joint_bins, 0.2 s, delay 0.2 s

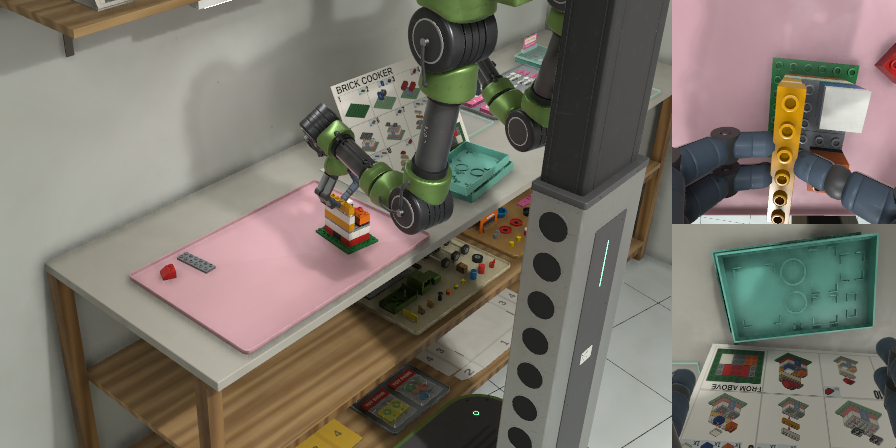R joints 16 6 115 -38 -102 -126, 463 -400 997, 0 0 -100, -9 100 0, 126, tips 0 -75 146, 12 74 147, -12 74 147. L joints -11 2 101 37 -100 99, 460 91 885, 2 6 -100, -16 -99 -6, 10, tips 0 14 129, 12 -13 130, -12 -13 130. Torso joints 701. Base. Camera -833 1528 2034, 57 -63 -53, -74 -68 1

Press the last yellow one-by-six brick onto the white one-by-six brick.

128 128 128 128 128 128 255 128 128 128 128 128 128 128 128 128 127 128 128 128 129 129 0 128 128 128 128 128 128 128 128 128 128 128 128 128
